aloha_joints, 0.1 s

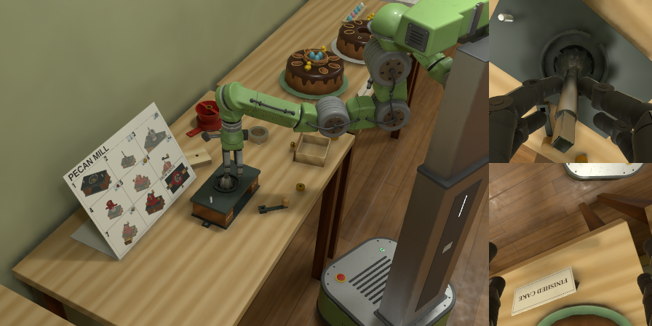R joints -2 -62 95 85 105 165 17, 341 -186 987, 0 0 -100, 0 100 0, 126, tips 18 -74 147, 18 74 147, -18 74 147, -18 -74 147. L joints 56 -13 83 42 119 145 -145, 311 561 963, -5 3 -100, 86 -51 -5, 12, tips 18 13 147, 18 -14 148, -18 -31 146, -18 31 146. Torso joints 740. Base. Camera -741 1335 2078, 60 -47 -64, -61 -79 1
[0.973, -0.229, 1.447, 0.726, 2.076, 2.530, -2.536, 0.09, 0.018, 0.013, 0.147, 0.018, -0.014, 0.148, -0.018, -0.031, 0.146, -0.018, 0.031, 0.146, -0.042, -1.077, 1.658, 1.485, 1.828, 2.880, 0.300, 1.00, 0.018, -0.074, 0.147, 0.018, 0.074, 0.147, -0.018, 0.074, 0.147, -0.018, -0.074, 0.147, 0.740, 0.000, 0.000, 0.000]

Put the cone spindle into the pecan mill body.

[0.974, -0.230, 1.446, 0.726, 2.076, 2.530, -2.536, 0.11, 0.018, 0.015, 0.146, 0.018, -0.016, 0.148, -0.018, -0.033, 0.146, -0.018, 0.033, 0.146, -0.043, -1.077, 1.658, 1.485, 1.828, 2.880, 0.300, 1.00, 0.018, -0.074, 0.147, 0.018, 0.074, 0.147, -0.018, 0.074, 0.147, -0.018, -0.074, 0.147, 0.740, 0.000, 0.000, 0.000]
